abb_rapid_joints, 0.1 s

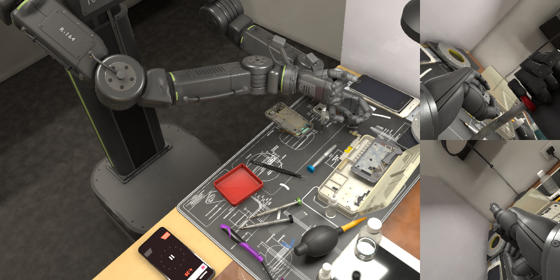R joints 53 -5 -84 59 131 38 18, 612 217 170, 40 92 -1, 92 -40 -2, 0, tips 45 84 65, 19 39 47, 4 37 44, -10 35 39, -24 37 53. L joints 15 9 -3 69 117 -19 -19, 647 172 80, 58 -82 0, -82 -58 1, 12, tips 14 -22 91, 14 -57 92, 6 -37 62, -8 -34 55, -18 -34 49. Torso joints 706. Base. Camera 937 -415 763, -53 39 -75, 69 72 -11
T_ROB_R: MoveAbsJ [53.3,-5.0,-84.5,59.5,130.6,38.0,17.7], vmax, fine, tool0;
T_ROB_R: g_MoveTo 0.0;
T_ROB_R: Set_thumb [45.4,84.3,65.4];
T_ROB_R: Set_index [19.5,39.1,47.4];
T_ROB_R: Set_middle [3.8,37.5,44.2];
T_ROB_R: Set_ring [-10.0,35.3,38.9];
T_ROB_R: Set_little [-24.0,37.3,53.0];
T_ROB_L: MoveAbsJ [15.1,8.6,-3.3,69.2,117.2,-18.7,-18.8], vmax, fine, tool0;
T_ROB_L: g_MoveTo 11.8;
T_ROB_L: Set_thumb [14.1,-22.4,90.7];
T_ROB_L: Set_index [14.3,-57.0,91.7];
T_ROB_L: Set_middle [5.6,-36.6,61.8];
T_ROB_L: Set_ring [-8.3,-34.3,55.1];
T_ROB_L: Set_little [-18.5,-33.7,49.1];
Set_torso [706.3];
Set_base [0.0,0.0,0.0];

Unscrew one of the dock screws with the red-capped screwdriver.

T_ROB_R: MoveAbsJ [52.3,-5.9,-84.7,56.8,127.5,37.4,20.6], vmax, fine, tool0;
T_ROB_R: Set_thumb [45.4,84.0,65.8];
T_ROB_R: Set_index [19.6,40.6,46.4];
T_ROB_R: Set_middle [3.9,39.2,43.3];
T_ROB_R: Set_ring [-10.1,36.5,38.1];
T_ROB_R: Set_little [-24.3,38.3,52.3];
T_ROB_L: g_MoveTo 12.0;
T_ROB_L: Set_thumb [14.0,-22.2,90.8];
T_ROB_L: Set_index [13.7,-56.3,91.3];
T_ROB_L: Set_middle [5.6,-37.1,61.3];
T_ROB_L: Set_ring [-8.4,-34.6,55.1];
T_ROB_L: Set_little [-18.4,-33.8,48.9];
Set_base [0.1,0.0,0.0];
